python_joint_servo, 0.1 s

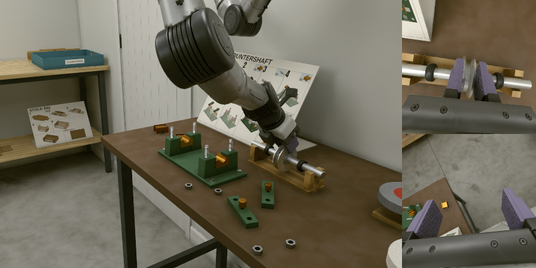R joints 35 1 8 94 48 -108 127, 593 -162 454, 25 72 -64, 94 -34 -1, 94. L joints -39 9 -56 95 2 -36 132, -68 -114 89, -2 -64 -77, -100 3 0, 20. Torso joints 753. Base. Camera -651 594 437, 76 -55 -34, -58 -81 2
right.servo_j([0.615, 0.013, 0.134, 1.649, 0.833, -1.887, 2.224])
right.gripper.move(0.094)
left.servo_j([-0.674, 0.151, -0.981, 1.662, 0.032, -0.625, 2.304])
left.gripper.move(0.020)
torso.move(0.753)
base.move(0.000, 0.000, 0.000)

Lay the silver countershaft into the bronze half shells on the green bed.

left.servo_j([-0.699, 0.154, -0.977, 1.721, 0.016, -0.668, 2.301])
left.gripper.move(0.000)
